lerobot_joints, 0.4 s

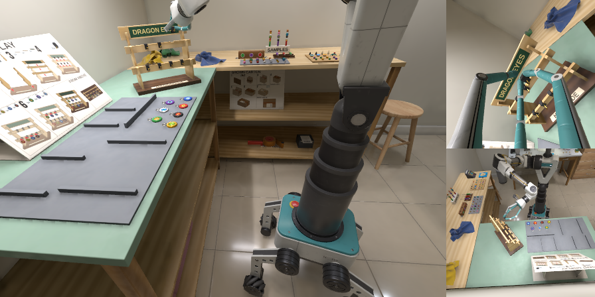R joints 121 29 -119 105 -139 100 116, 710 -265 1078, 72 -63 -29, -19 22 -96, 13, tips 0 -13 200, 11 7 200, -11 6 200. Torso joints 302. Base. Camera 145 608 1143, 31 -75 -58, -93 -35 -5
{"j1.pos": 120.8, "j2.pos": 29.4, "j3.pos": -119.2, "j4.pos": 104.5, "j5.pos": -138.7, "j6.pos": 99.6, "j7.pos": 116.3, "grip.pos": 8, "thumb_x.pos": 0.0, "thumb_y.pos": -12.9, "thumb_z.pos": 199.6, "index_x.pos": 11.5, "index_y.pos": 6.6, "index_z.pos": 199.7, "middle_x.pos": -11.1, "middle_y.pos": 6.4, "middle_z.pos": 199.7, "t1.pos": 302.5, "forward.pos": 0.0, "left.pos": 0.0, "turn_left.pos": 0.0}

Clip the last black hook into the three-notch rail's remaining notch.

{"j1.pos": 116.3, "j2.pos": 28.0, "j3.pos": -127.6, "j4.pos": 101.9, "j5.pos": -153.0, "j6.pos": 97.6, "j7.pos": 121.8, "grip.pos": 0, "thumb_x.pos": 0.0, "thumb_y.pos": -13.1, "thumb_z.pos": 199.1, "index_x.pos": 2.5, "index_y.pos": 4.7, "index_z.pos": 197.3, "middle_x.pos": -2.1, "middle_y.pos": 6.4, "middle_z.pos": 196.7, "t1.pos": 302.9, "forward.pos": 0.1, "left.pos": 0.0, "turn_left.pos": 0.0}
